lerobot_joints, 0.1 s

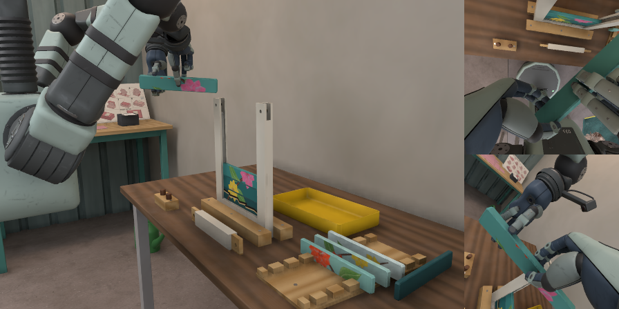R joints 148 26 76 107 35 -19 -34, 417 69 396, 12 26 -96, 56 78 29, 14, tips 12 23 105, 20 48 106, 6 52 105, -9 34 55. L joints 155 32 50 91 71 -85 32, 369 115 390, -50 -81 -31, -14 -28 95, 31, tips 13 -16 104, 20 -59 106, 6 -59 105, -8 -36 47. Torso joints 597. Base. Camera 23 -905 422, 47 85 -21, 87 -49 -3
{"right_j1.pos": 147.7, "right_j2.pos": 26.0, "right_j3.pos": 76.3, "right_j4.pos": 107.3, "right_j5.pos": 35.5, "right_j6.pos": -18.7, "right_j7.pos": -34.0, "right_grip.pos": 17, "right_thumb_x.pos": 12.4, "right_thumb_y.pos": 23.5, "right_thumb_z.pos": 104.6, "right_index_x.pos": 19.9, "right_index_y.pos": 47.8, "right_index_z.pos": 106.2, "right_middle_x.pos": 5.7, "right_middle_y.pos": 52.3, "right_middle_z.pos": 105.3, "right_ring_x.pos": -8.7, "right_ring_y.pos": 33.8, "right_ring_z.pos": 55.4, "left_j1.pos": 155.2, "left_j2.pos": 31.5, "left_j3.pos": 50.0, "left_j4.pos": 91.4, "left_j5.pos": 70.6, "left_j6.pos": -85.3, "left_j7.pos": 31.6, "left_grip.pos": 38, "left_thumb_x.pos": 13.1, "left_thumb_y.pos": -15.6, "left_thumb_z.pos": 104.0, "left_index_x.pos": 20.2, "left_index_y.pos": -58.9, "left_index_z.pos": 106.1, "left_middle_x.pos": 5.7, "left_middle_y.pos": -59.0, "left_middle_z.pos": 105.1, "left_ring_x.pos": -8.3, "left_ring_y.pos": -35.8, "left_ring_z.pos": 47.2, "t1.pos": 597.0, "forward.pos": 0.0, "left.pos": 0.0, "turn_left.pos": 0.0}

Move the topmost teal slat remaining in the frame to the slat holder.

{"right_j1.pos": 147.7, "right_j2.pos": 26.0, "right_j3.pos": 76.3, "right_j4.pos": 107.3, "right_j5.pos": 35.5, "right_j6.pos": -18.7, "right_j7.pos": -34.0, "right_grip.pos": 6, "right_thumb_x.pos": 12.5, "right_thumb_y.pos": 28.5, "right_thumb_z.pos": 104.6, "right_index_x.pos": 19.8, "right_index_y.pos": 42.6, "right_index_z.pos": 105.0, "right_middle_x.pos": 5.7, "right_middle_y.pos": 47.3, "right_middle_z.pos": 105.3, "right_ring_x.pos": -8.7, "right_ring_y.pos": 33.8, "right_ring_z.pos": 55.5, "left_j1.pos": 155.2, "left_j2.pos": 31.6, "left_j3.pos": 50.1, "left_j4.pos": 91.4, "left_j5.pos": 70.6, "left_j6.pos": -85.3, "left_j7.pos": 31.6, "left_grip.pos": 19, "left_thumb_x.pos": 13.9, "left_thumb_y.pos": -34.1, "left_thumb_z.pos": 99.4, "left_index_x.pos": 18.9, "left_index_y.pos": -48.0, "left_index_z.pos": 103.5, "left_middle_x.pos": 5.2, "left_middle_y.pos": -52.5, "left_middle_z.pos": 102.4, "left_ring_x.pos": -8.2, "left_ring_y.pos": -35.8, "left_ring_z.pos": 47.1, "t1.pos": 597.0, "forward.pos": 0.0, "left.pos": -0.2, "turn_left.pos": 0.0}
